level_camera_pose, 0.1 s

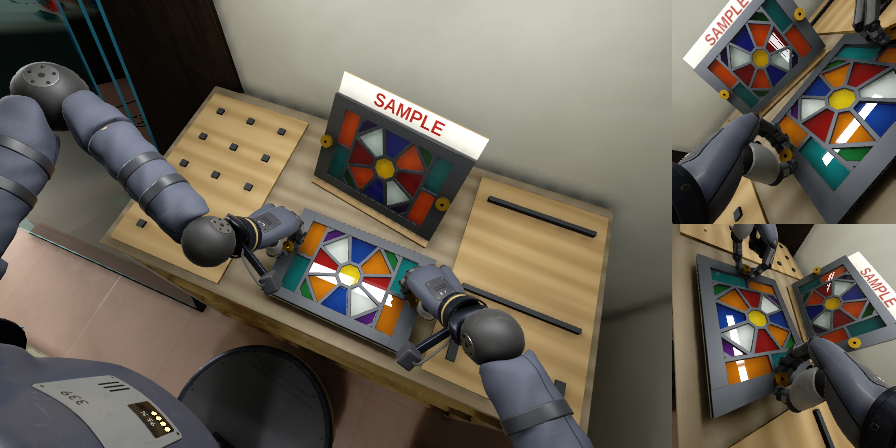R 128 665 150, 0 100 -1, -36 0 93, 15, tips 12 32 123, 24 61 125, 6 62 125, -10 40 63, -21 39 56. L -112 664 260, -1 100 0, -67 0 -74, 15, tips 18 -32 124, 24 -60 125, 6 -62 125, -10 -40 63, -21 -39 57. Base. Camera 708, -2 91 42, 100 3 0
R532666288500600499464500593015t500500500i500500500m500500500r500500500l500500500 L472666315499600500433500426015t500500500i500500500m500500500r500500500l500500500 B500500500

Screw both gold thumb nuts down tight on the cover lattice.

R532666288500600499493500600000t507517495i498492498m500489496r500500498l501501499 L472666315500600500411500454000t498475490i498512496m500513494r500500497l501500498
